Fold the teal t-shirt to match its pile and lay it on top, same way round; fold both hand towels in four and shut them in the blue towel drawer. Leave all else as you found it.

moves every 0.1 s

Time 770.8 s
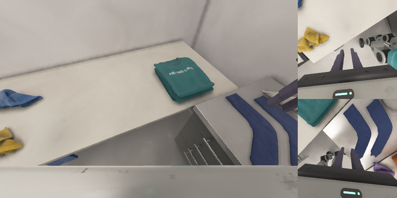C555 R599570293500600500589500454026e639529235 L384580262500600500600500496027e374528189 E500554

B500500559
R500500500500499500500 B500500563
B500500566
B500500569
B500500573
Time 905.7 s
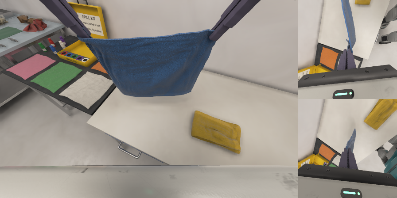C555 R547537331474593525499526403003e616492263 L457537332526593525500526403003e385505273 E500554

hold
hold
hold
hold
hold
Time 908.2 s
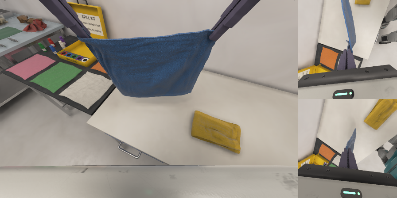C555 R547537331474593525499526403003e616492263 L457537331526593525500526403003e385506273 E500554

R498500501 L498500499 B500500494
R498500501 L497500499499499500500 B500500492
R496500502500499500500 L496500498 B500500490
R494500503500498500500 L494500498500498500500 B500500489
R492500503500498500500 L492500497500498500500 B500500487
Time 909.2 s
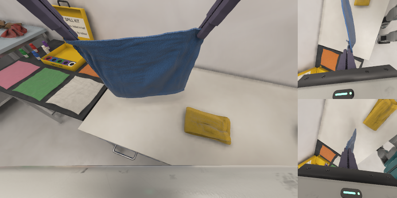C555 R538537334472593523507526404003e610490268 L448537328524593527507526404003e380508267 E500554

R484500505500496500500 L485500493500496500500 B500500479
R483500504500496500500 L485500492500496500500 B500500478
R483499504501496500500 L484500492499496500500 B500500477
R482500505501496500500 L484500491499496500500 B500500476
R481500505500495500500 L483500490500496500500 B500500476
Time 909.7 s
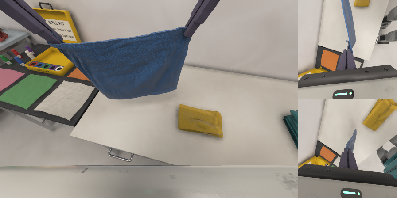C555 R529537337471593521514526404003e604489274 L440537323522593528515526404003e375510261 E500554

R481499504500495500500 L483500490500496500500 B500500476
R480499504501496500500 L482500489499495500500 B500500476
R480500504501496501500e485496508 L483500489499495500500 B500500476
R480500503500495501500e485496508 L483500489500495500500 B500500477
R480500502500495500500 L483500488500496501500 B500500478
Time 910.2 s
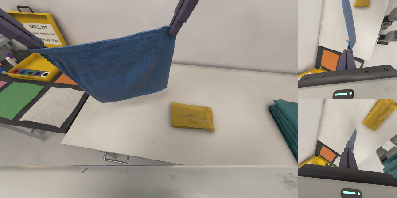C555 R518537339469593518523526406003e596487279 L430537318520593531523526406003e371514253 E500554

R480500502501495500500 L483500488499496501500 B500500479
R481500502501496500500 L485500489499496500500 B500500479
R482500502500496500500 L486500489500496500500 B500500480
R483500502500496500500 L486500489500496500500 B500500482
R483500501500496500500 L487499489499496500500 B500500484
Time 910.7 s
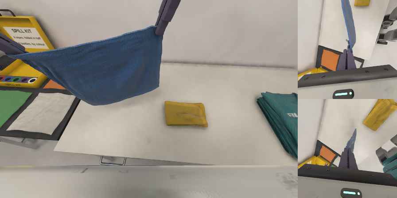C555 R508537340468593516530526408003e588487284 L422537311517593532530526408003e368518247 E500554

R484499501500496500500 L488500489499496500500 B500500485
R486500500501497500500 L489500491500497500500 B500500486
R487500500501497500500 L490500492500497500500 B500500488
R489500500500497500500 L491500492500497500500 B500500490
R490500500 L492500493500498500500 B500500492
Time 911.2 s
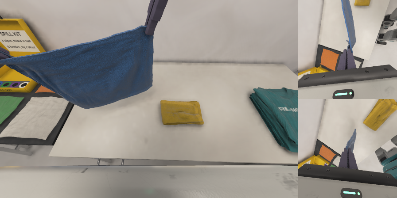C555 R500537340467593514536526410003e582488286 L417537307515593533536526410003e366521242 E500554

R491500500500498501500 L493500494499498500500 B500500494
R492499500 L495500494 B500500497
R494500500500499500500 L496500496500499500500
R496500500 L497500497500499500500
R497500500501499500500 L498500498
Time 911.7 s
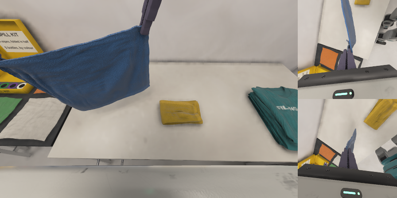C555 R497537340466593513537526411003e579488287 L414537304514593533538526411003e365523240 E500554

hold
hold
hold
hold
R500500500
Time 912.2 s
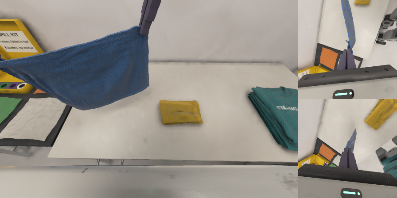C555 R497537340466593513538526411003e579488287 L414537304514593533538526411003e365523240 E500554

hold
hold
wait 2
E506500
E526500
E554500
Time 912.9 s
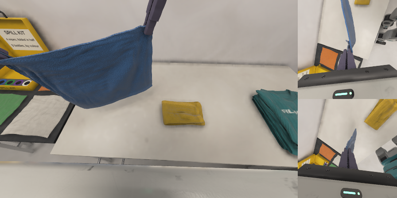C555 R503537340467593515533526409003e582488283 L418537309516593532533526409003e366523248 E503554

E574500
E572500
E550500
hold
hold
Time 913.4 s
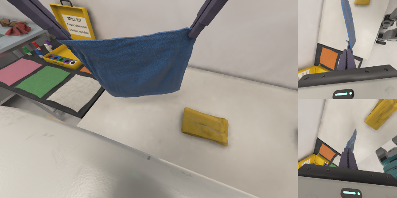C555 R534537335473593524505526404003e593488257 L444537330525593526505526403003e376523286 E520554

hold
hold
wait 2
R503505506502503500500 L504505516502503500500
R505510512504506499500 L508509532503506499500
R506512516504508499500 L510512539504508499500
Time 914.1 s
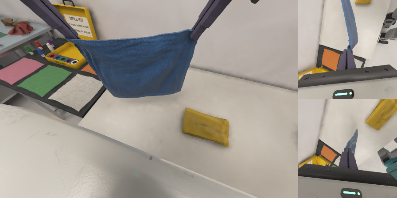C555 R535539337475593528501529404003e594488257 L446539337526593527500528404003e377523289 E520554

R506511516504508500500 L510512539505508499500
R506511514505508500500 L510511538505508499500
R507511514505508499500 L510510539505508499500
R507511515504508499500 L510511539506508500500
R506511515504507499500 L510512539506507500500
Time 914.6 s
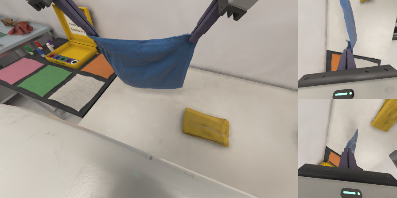C555 R539546346480590538487536408003e594489258 L452546358532590530487535407003e382523295 E520554

R506511514505507499500 L510511538505507499500e510498512
R506511514505508500500 L510510538505508499500e511496512
R506511514504508500500 L510510538505508499500
R506511514504508499500 L510511539505508499500
R507511515505508499500 L511511539506508499500
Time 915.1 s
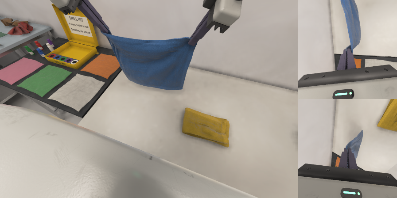C555 R542552353488587547475543413003e592490259 L457552379537587531474542413003e389521303 E520554

R506509513505507500500 L510510536506507499500
R504506507503504500500e495497501 L506505522
R501502502 L502501507502501500500
hold
hold
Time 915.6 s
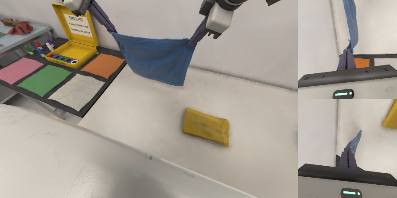C555 R544555357491585552469547417003e591489259 L460555388540585534469547417003e393522307 E520554

hold
R501500500500501500500
hold
hold
hold
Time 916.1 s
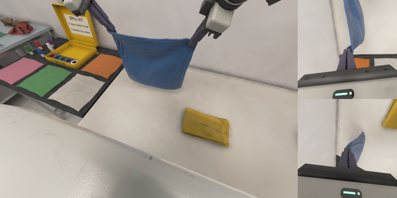C555 R544555357492585552469547418003e590489259 L460555388540585533469547417003e393522307 E520554

hold
hold
hold
hold
hold
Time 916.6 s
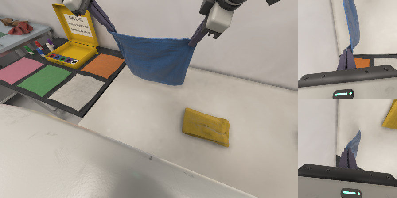C555 R544555357492585552469547418003e590489259 L460554388540585533469547417003e393522307 E520554

hold
hold
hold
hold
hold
